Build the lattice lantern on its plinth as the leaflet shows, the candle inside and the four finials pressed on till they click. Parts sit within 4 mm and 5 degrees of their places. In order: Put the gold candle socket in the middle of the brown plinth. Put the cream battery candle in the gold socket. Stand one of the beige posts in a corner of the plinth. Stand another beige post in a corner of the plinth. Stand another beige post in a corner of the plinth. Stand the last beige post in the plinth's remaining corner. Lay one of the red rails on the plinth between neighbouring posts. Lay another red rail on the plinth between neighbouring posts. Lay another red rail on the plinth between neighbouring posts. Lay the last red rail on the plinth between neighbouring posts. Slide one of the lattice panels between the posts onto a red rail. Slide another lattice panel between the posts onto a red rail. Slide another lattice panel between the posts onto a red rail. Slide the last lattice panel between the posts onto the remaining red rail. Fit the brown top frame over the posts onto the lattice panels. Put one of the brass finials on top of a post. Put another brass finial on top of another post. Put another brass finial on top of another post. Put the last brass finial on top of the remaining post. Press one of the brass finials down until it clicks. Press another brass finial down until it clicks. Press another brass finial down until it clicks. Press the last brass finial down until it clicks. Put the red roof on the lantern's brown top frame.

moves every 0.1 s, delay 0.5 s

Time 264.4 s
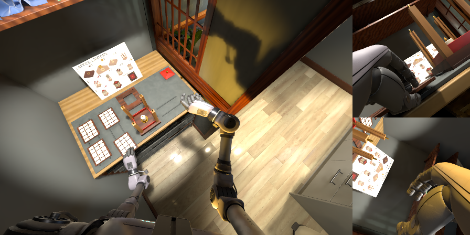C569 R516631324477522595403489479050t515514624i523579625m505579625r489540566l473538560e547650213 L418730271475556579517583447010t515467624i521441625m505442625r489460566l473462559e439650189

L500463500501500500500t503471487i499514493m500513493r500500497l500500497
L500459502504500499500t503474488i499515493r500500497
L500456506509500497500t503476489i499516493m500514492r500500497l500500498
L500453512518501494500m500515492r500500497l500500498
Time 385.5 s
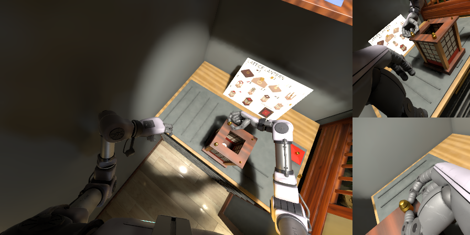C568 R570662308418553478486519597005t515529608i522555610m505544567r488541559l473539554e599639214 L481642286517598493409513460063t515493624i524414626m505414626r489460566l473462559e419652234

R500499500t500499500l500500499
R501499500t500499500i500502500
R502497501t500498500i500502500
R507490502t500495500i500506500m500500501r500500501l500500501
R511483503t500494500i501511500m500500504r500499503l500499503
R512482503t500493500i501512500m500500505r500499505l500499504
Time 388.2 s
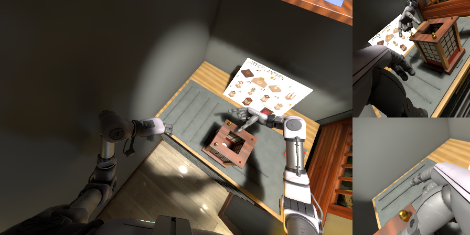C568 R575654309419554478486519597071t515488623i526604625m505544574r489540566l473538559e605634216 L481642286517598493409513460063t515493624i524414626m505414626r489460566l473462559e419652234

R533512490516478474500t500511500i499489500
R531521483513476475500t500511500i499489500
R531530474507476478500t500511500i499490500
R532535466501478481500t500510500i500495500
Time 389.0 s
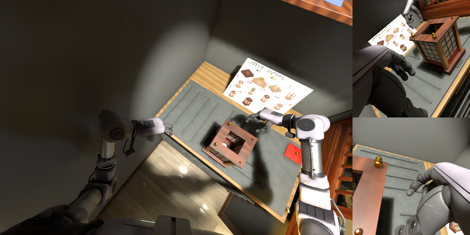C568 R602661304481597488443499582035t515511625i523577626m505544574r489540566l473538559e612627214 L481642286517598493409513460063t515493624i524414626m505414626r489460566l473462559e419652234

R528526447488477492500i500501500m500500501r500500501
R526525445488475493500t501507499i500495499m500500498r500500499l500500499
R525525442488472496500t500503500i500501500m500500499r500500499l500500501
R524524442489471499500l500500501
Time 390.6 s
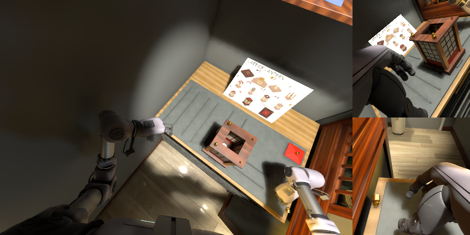C568 R653707208541588474423518439022t515520625i523572626m505544574r489540566l473538560e615621182 L481642286517598493409513460063t515493624i524414626m505414626r489460566l473462559e419652234

hold
hold
hold
R503504499
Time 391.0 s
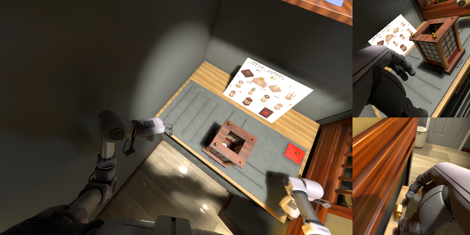C568 R659712196538589476434508425022t515520625i523572626m505544574r489540566l473538560e611624179 L481642286517598493409513460063t515493624i524414626m505414626r489460566l473462559e419652234

R505508498499500500500
R506512498498499501500
R505513497
R503510497499500500500
R502506498
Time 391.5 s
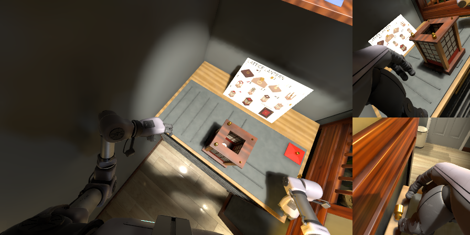C568 R659713195539589476434508425022t515520625i523572626m505544574r489540566l473538560e611624179 L481642286517598493409513460063t515493624i524414626m505414626r489460566l473462559e419652234

hold
hold
hold
Rt500503500i500498500
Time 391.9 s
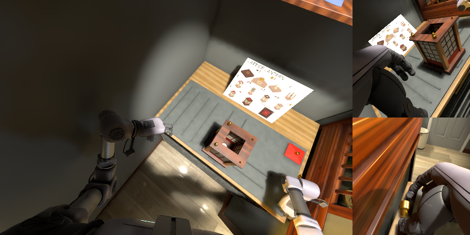C568 R661718194537589475435506425022t515520625i523572626m505544574r489540566l473538560e607630184 L481642286517598493409513460063t515493624i524414626m505414626r489460566l473462559e419652234

R500501500t500506500i500495500
Rt500506500
Rt500505500i500495500
Rt500505500i500495500
Rt500505500i500495500
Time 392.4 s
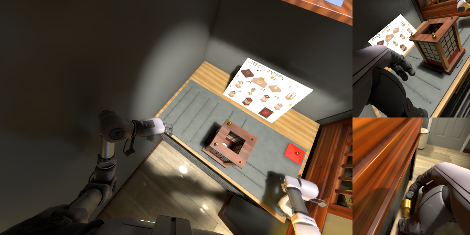C568 R661719194538589474435506425022t515521625i523572626m505544574r489540566l473538560e606631186 L481642286517598493409513460063t515493624i524414626m505414626r489460566l473462559e419652234

Rt499506500i499495500
Rt500505499i500496499m500500499r500500499l500500499
Rt500509497i499492497m500500497r500500497l500500497
Rt501511497i500491497
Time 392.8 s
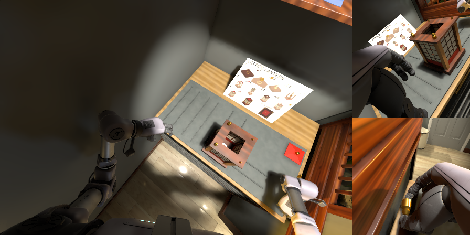C568 R662719194538589474435506425014t515526625i522566626m505544574r489540566l473538560e606631186 L481642286517598493409513460063t515493624i524414626m505414626r489460566l473462559e419652234

Rt501513497i499490497m500500497r500500497l500500497
Rt501512497m500500497r500500497l500500498
Rm500500497r500500497l500500498
R499498500m500500497r500500497l500500498
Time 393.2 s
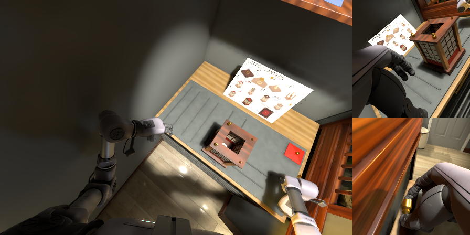C568 R662719194538589474435506425012t515527625i522564626m505544574r489540566l473538559e606631186 L481642286517598493409513460063t515493624i524414626m505414626r489460566l473462559e419652234

R499492500
R499485501500501498500t502509498i499491498m500500497r500501497l500501498
R497482504500506493500t502506499i499494499m500500497
R495483505500511488500m500501499r500501499l500501499
R494488506500517481500t502507499i499493498r500501501
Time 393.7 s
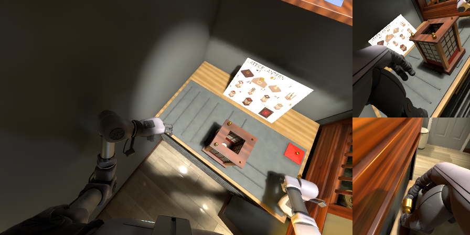C568 R662719194538589474435506425010t515528625i522564626m505544569r489540561l473538555e606631186 L481642286517598493409513460063t515493624i524414626m505414626r489460566l473462559e419652234

R495492507501522475500t502508498i499492497
R494496507503525472500t502509498i499491497l500501500
R495497507504525471500t502511497i499490497m500500499r500500499l500501499
R496497507505525471500m500500498r500501498
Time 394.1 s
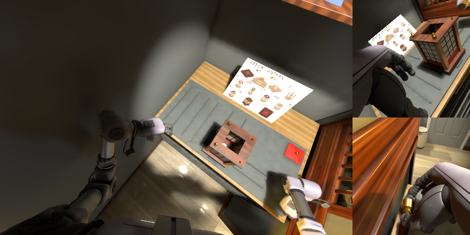C568 R661715194540588474433508426010t514529624i522564626m505544566r488541558l473538553e609627181 L481642286517598493409513460063t515493624i524414626m505414626r489460566l473462559e419652234

R496497507506525471500t502511497l500501499
R496497507507525472500i499489497m500500498r500501498
R496497507509525471500l500500499
R497497507510524472500
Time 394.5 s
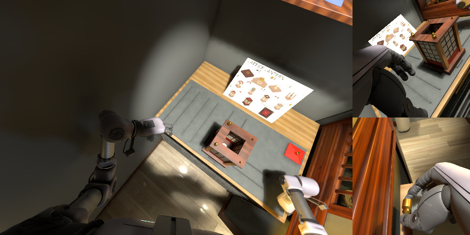C568 R659709197558570459421537451011t515528625i522564626m505545566r488542559l473539553e610625179 L481642286517598493409513460063t515493624i524414626m505414626r489460566l473462559e419652234

R497498506510525472500
R497498507511525473500
R497498506511523475500
R499499503507513484500
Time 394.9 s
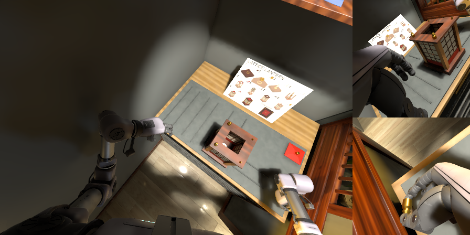C568 R657707199564546439433573485010t515529624i522564626m505545564r488543557l472540552e608627178 L481642286517598493409513460063t515493624i524414626m505414626r489460566l473462559e419652234

hold
Rt502509498i499491497
R500499500500500500500t502506499i499493498m500500501r500499501l500500501
Rt502505499i499494498m500500502r500499502l500499502
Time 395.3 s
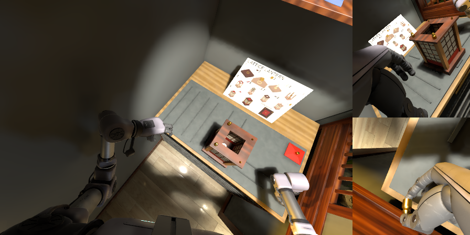C568 R656705202554531422471594517010t515529624i522564626m505545563r488543556l472540551e606628176 L481642286517598493409513460063t515493624i524414626m505414626r489460566l473462559e419652234

Rm500499503r500499503l500499503
R500500500501502498500t501506499m500499503r500499503
R500500502506511489500
R499500505512519479500
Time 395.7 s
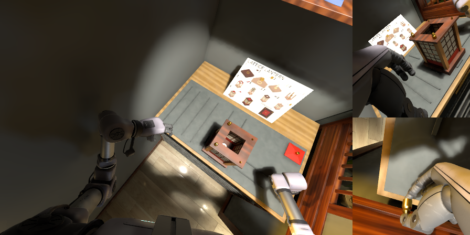C568 R655705202549529418487596526010t515529625i522564626m505545563r488543556l472540551e605628175 L481642286517598493409513460063t515493624i524414626m505414626r489460566l473462559e419652234

R498499506515523474500
R498499506516524474500t501508498i499493498
R498500506517523475500t501509498i499492498
R498500505518524475500t502510498i499491498m500501499r500500499l500500499
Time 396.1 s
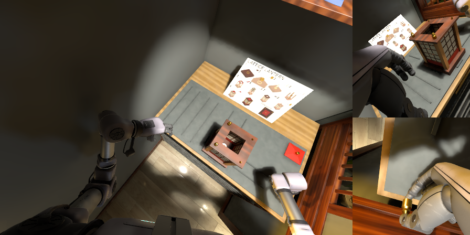C568 R655705202548529417489596527011t516528625i522564626m505544566r488542559l473539554e605628175 L481642286517598493409513460063t515493624i524414626m505414626r489460566l473462559e419652234

R498501504519524475500t502510497i499490497m500501498r500501498l500501498
R498501504520523475500t502511497i499489496m500501497
R498501505521522476500r500501498l500501498
R498501504522522477500i499490497m500500498r500501498
